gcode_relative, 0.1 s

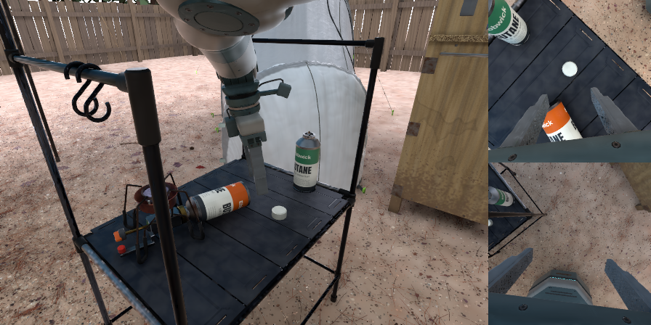R 718 14 447, 0 0 -100, 0 -100 0, 128. L 692 492 105, 2 -16 -99, -99 -11 0, 75. Camera 125 553 429, 90 -5 -44, -6 -100 -2

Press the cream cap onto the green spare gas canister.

T2 G91 G1 X-0.8 Y-5.4 Z0.6 A-1.0 B0.0 C-1.1 S74.6
